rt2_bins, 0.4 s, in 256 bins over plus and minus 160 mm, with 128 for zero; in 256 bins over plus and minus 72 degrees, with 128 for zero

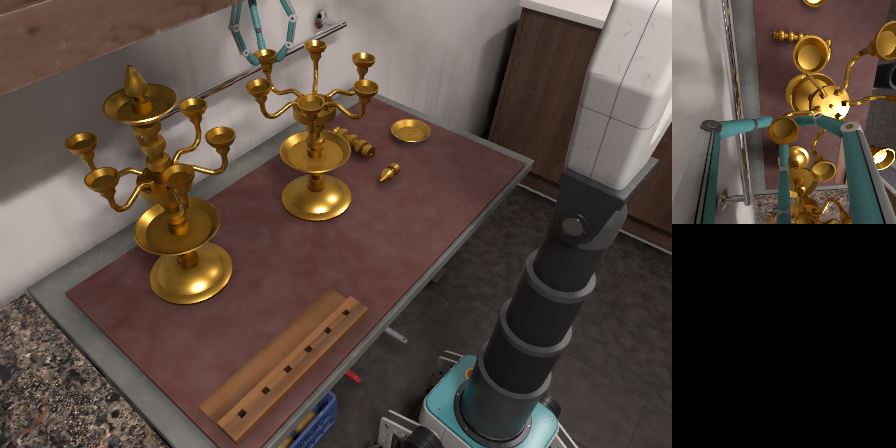R 627 141 335, -6 -1 -100, -90 44 5, 38, tips 0 -26 198, 21 13 198, -22 13 199. Base. Camera -116 705 791, 50 -51 -70, -71 -70 1

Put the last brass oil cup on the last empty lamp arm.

0 128 128 126 128 128 128 222 128 128 128 128 128 128 128 128 128 128 128 128
